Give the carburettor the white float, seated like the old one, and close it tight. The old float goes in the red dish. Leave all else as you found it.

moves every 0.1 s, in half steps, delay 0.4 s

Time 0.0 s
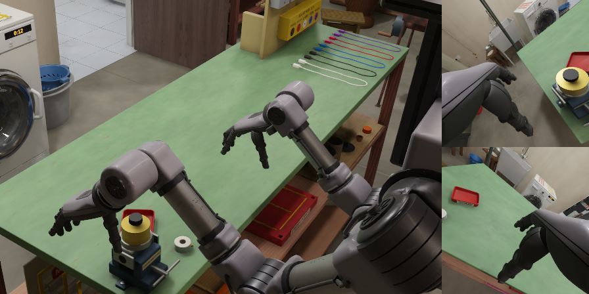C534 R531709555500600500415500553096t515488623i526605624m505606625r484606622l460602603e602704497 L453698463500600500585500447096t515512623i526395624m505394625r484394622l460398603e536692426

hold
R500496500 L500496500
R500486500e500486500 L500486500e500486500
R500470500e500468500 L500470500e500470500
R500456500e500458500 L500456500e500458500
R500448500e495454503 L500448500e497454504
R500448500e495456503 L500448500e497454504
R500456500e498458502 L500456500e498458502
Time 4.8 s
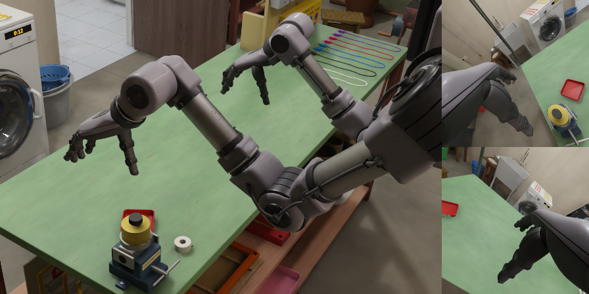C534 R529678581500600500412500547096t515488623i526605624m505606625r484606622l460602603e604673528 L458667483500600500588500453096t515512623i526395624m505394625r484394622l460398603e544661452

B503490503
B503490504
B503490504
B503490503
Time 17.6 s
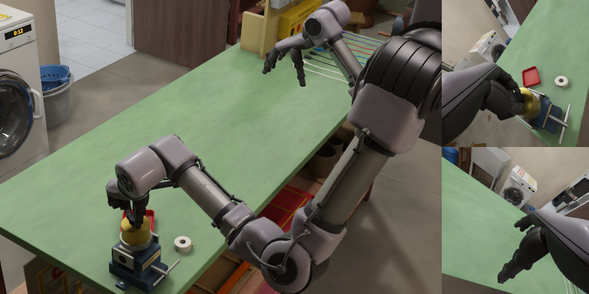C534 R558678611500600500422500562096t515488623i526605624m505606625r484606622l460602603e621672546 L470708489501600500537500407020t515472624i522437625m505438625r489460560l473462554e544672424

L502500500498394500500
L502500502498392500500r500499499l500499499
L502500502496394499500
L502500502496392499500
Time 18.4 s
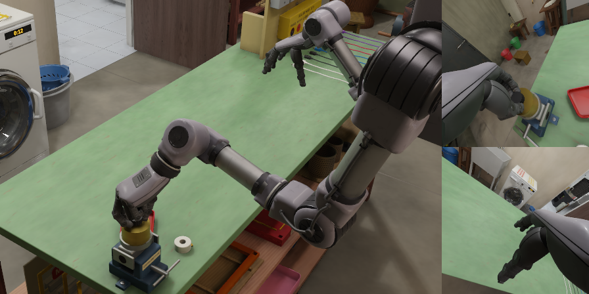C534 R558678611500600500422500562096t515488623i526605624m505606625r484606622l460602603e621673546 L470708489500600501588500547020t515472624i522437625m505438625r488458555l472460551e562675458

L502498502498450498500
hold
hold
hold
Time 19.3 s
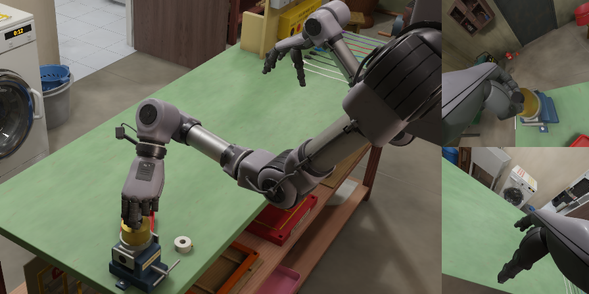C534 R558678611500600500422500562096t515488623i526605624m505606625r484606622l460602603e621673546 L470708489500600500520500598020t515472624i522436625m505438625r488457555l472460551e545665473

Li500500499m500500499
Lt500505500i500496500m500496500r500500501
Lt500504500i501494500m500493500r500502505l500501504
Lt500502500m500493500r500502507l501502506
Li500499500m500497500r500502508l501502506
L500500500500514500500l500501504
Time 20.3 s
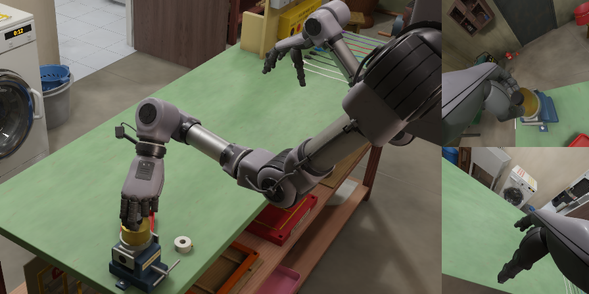C534 R558678612500600500422500562096t515488623i526605624m505606625r484606622l460602603e621673546 L470708489500600500520500598034t515478624i523428625m505428625r489460562l473462556e545665473

L500500498500614500500
L498500500502612502500
L498500500502612502500
L500500500502614500500
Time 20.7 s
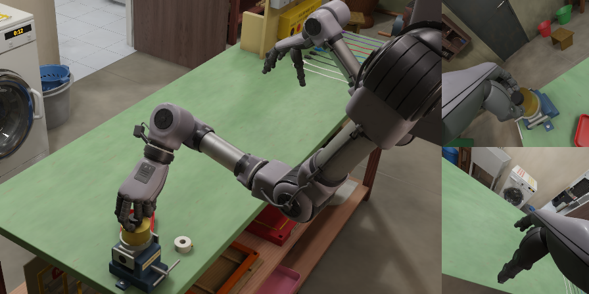C534 R558678612500600500422500562096t515488623i526605624m505606625r484606622l460602603e621672546 L470708489501600500562500578033t515477624i523430625m505429625r489460566l473462559e555671467

L500498498502612500500
L498498500502614500500
L500498500502616498500
L500500500502614498500
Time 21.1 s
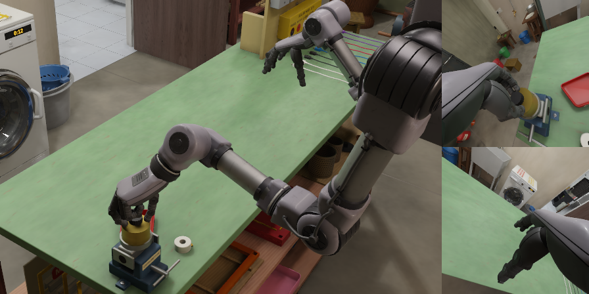C534 R558678612500600500422500562096t515488623i526605624m505606625r484606622l460602603e621672546 L470708489500600499600500507033t515477624i523430625m505429625r489460566l473462559e563677452

L500498500502612498500
L500498500500614498500
L498498500501614496500
L498498500501614496500
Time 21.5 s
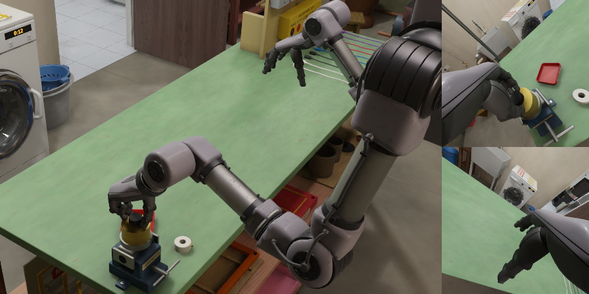C534 R558678612500600500422500562096t515488623i526605624m505606625r484606622l460602603e621673546 L470708489499600499579500438033t515477624i523430625m505429625r489460566l473462559e554676431

L498498500501616496500
L500498502501606496500
L502496502500594498500
L502496500500568498500
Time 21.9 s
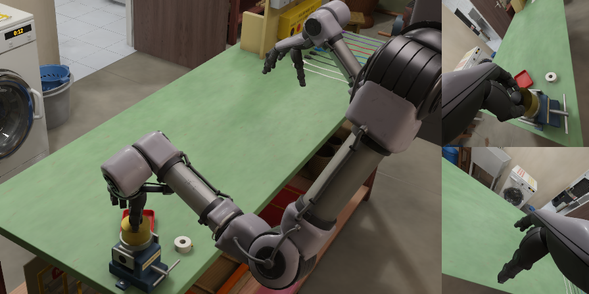C534 R558678611500600500422500562096t515488623i526605624m505606625r484606622l460602603e621673546 L470708489499600499509499400033t515477624i523430625m505429625r489460566l473462559e536668425

L502498500498532498500
hold
hold
hold
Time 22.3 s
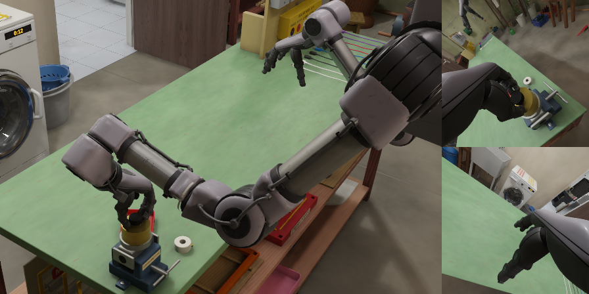C534 R558678612500600500422500563096t515488623i526605624m505606625r484606622l460602603e621673546 L469708489499600500435499424033t515477624i523430625m505429625r489460566l473462559e523661442

Lt500497500i500504500m500504500
Lt500496500i500505500m500505500
L500500500500496500500t500496500i500505500m500505500
L500500500500494500500t500496500i500505500m500505500
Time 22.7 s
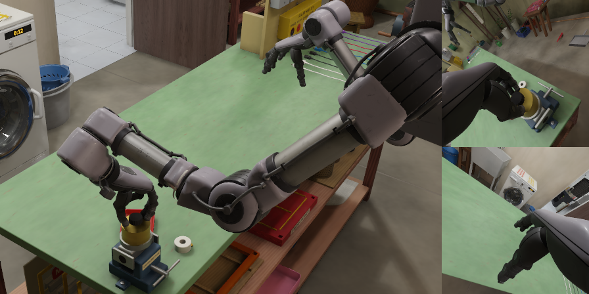C534 R558678612500600500422500562096t515488623i526605624m505606625r484606622l460602603e621673546 L470708489500600500419500441033t515477624i523430625m505429625r489460566l473462559e521659446

L500500500500488500500t500501500i500505500m500505500
L500500500500478500500i500501500m500505500
L500500500500454500500t501493499i500504499m500502499r500500499
L498500498500430500500t502483496i500506498m500504497r500500497l500500498
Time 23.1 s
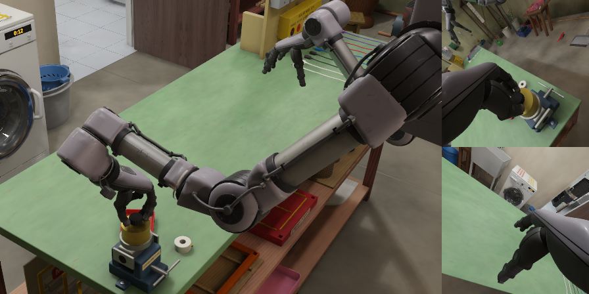C534 R558678612500600500422500562096t515488623i526605624m505606625r484606622l460602603e621673546 L470708489500600500420500440026t515475624i522434625m505434625r489460566l473462559e521659446

L498500498500410500500t502478494i499510497m500507496
L500500498500398500500m500508496r500500497l500500497
L500500500502392500500i499512496m500510496r500500497
L500500500502392502500l500500498
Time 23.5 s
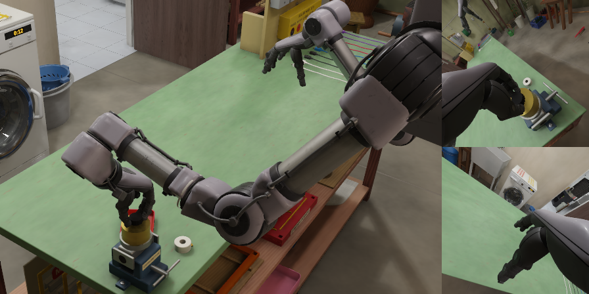C534 R558678612500600500422500562096t515488623i526605624m505606625r484606622l460602603e621673546 L470708489500600499438499421023t515474624i522436626m505437626r489460565l473462559e524661441

L502500500502390502500r500500497l500500498
L500500500502390502500r500499497l500500498
L500500500500390502500
L500500500500392502500r500499498l500499498
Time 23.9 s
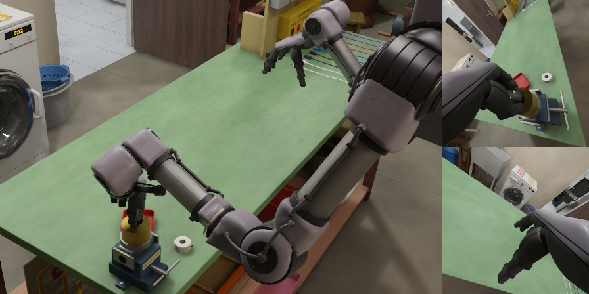C534 R558678612500600500422500562096t515488623i526605624m505606625r484606622l460602603e621672546 L470708489501600499507499400021t514472624i522436626m505437625r489460561l473462556e535668426

L502500500500392502500
L502500500498392502500t504480494m500509497r500499498l500499498
L500500502498392500500
L502500502498390500500
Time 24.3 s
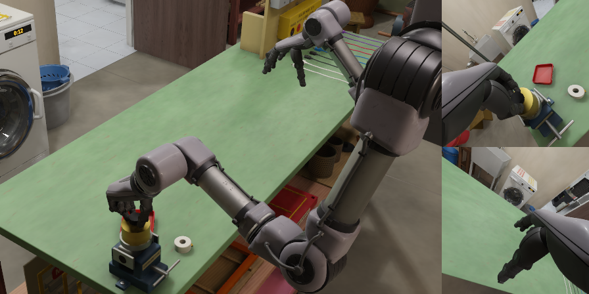C534 R558678612500600500422500562096t515488623i526605624m505606625r484606622l460602603e621672546 L470708489501600500576500435021t514472624i522436625m505437625r488459558l473462554e553675430

L502500502498392500500r500499499l500499499
L502500502498392500500
L500500502498390500500
L500500502498394500500
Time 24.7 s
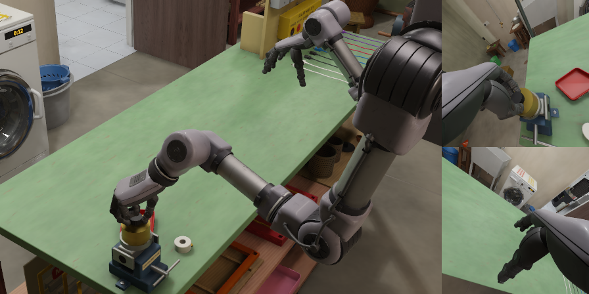C534 R558678612500600500422500562096t515488623i526605624m505606625r484606622l460602603e621673546 L470708489500600501600500499021t514472624i522436625m505437625r488458556l473461552e563677449

L500498502496400499500
L500498502498416500500
L500498502498452500500
L500498502498482498500
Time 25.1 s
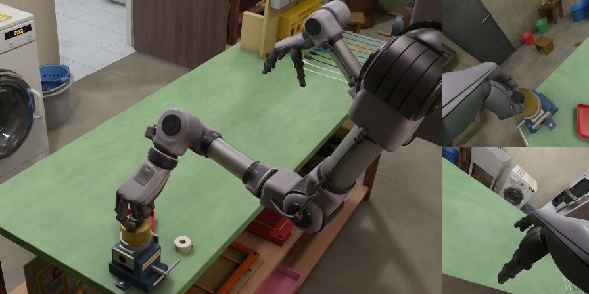C534 R558678612500600500422500562096t515488623i526605624m505606625r484606622l460602603e621673546 L470708489500600501572499570021t514472624i522436625m505437625r488457555l472460551e557672465

hold
hold
L500498500500500500500t503485496i499509498m500507497
Lt501495499i500503499m500502499
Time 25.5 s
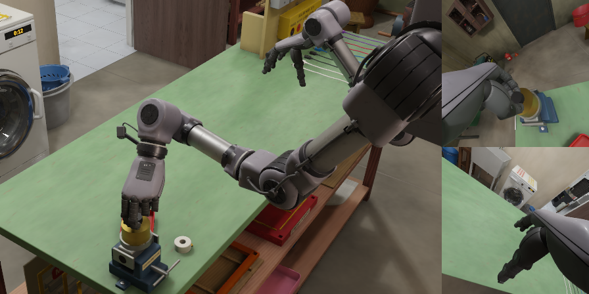C534 R558678612500600500422500562096t515488623i526605624m505606625r484606622l460602603e621673546 L470708489499600500521500598021t514472624i522436625m505437625r488457555l472460551e546665473

Lt500501500i500499500m500499500
L500500502500502500500
L500500502500508500500t500501500m500499500
L500500500500516500500i500499500
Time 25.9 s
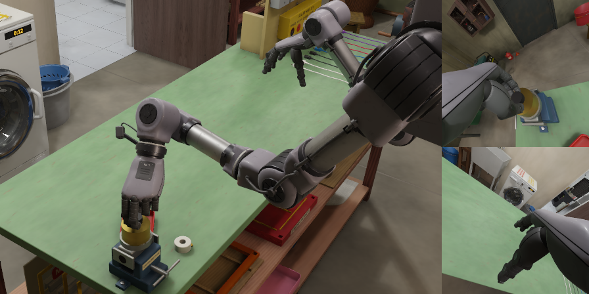C534 R558678612500600500422500562096t515488623i526605624m505606625r484606622l460602603e621673546 L470708489500600500520500598021t514472624i522436625m505437625r488457555l472460551e545665473

L500500500500540500500t500503500i500498500m500497500
L500500500500568500500t500504500i500496500m500495500
L502502500500590500500t500503500
L500502498500604500500t500501500m500497500r500501503l500501503
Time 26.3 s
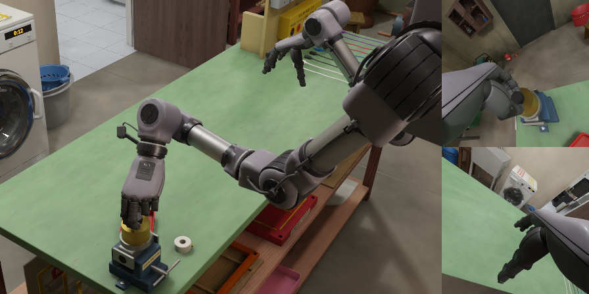C534 R558678612500600500422500562096t515488623i526605624m505606625r484606622l460602603e621672546 L470708489500600500524500597025t514474624i522434626m505435626r488457555l472460551e546665473

L500500498500606500500t500499500r500503506l500501504
L500500500500608500500r500502508l500501504
L500500500502608500500t501499500r500502506l500501505
L500500498502608500500r500500504l500501504
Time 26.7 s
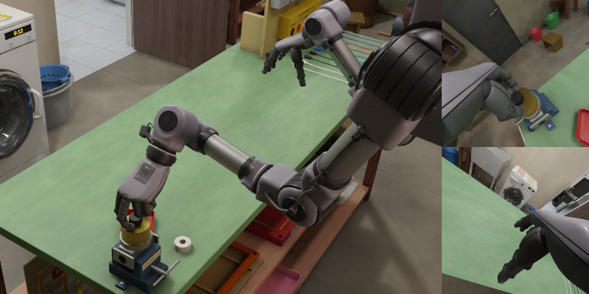C534 R558678612500600500422500562096t515488623i526605624m505606625r484606622l460602603e621672546 L470708489500600500570500571032t514478624i523430626m505430626r488457555l472460551e555671467

L500500498502608500500r500500503l500501504
L500500500502610500500
L500498500502610498500
L500500500500612498500
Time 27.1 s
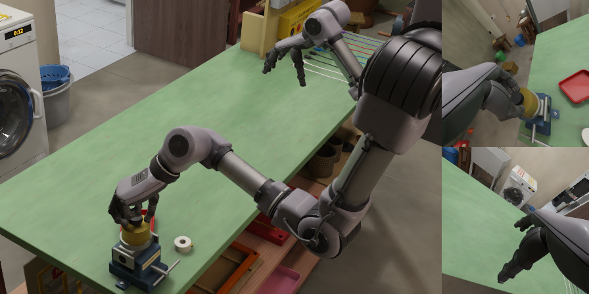C534 R558678612500600500422500562096t515488623i526605624m505606625r484606622l460602603e621672546 L470708489501600499600500509032t514477624i523430626m505429626r489460563l473462556e563676452

L498498500500608498500
L500500500503610496500
L498500500503608496500
L498498500501608496500
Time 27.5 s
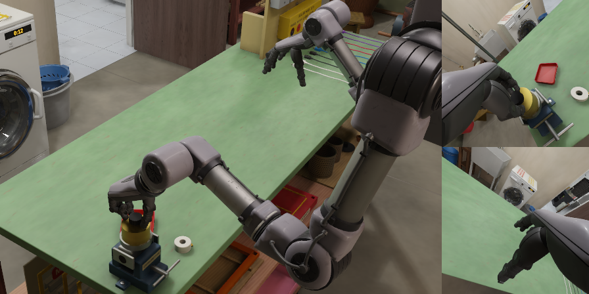C534 R558678611500600500422500562096t515488623i526605624m505606625r484606622l460602603e621672546 L470708489499600499569500428032t515477624i523430626m505429626r489460566l473462560e555676432

L500498500501608496500
L500498500500608498500
L502498500500598498500
L502496502499586496500
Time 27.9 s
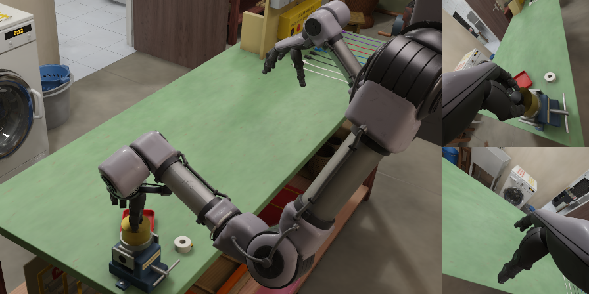C534 R558678611500600500422500562096t515488623i526605624m505606625r484606622l460602603e621673546 L470708489499600499496499400032t515477624i523430626m505429626r489460566l473462560e538669424

L502496500499550496500
L502498500498520498500
hold
hold
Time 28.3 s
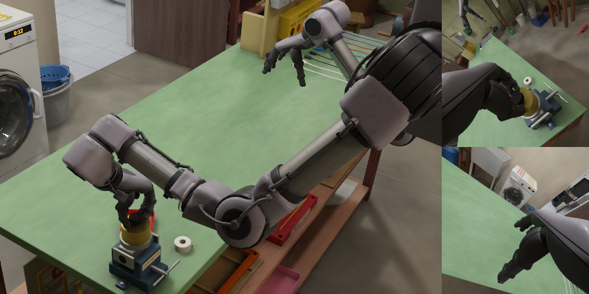C534 R558678612500600500422500563096t515488623i526605624m505606625r484606622l460602603e621673546 L470708489499600501429500429032t515477624i523430626m505429626r489460566l473462560e524662439

Lt500499500i500503499m500503499
L500500500500498500500t500495500i499507499m500506499
L500500500500496500500i499506500
L500500500500494500500t500496500m500504500
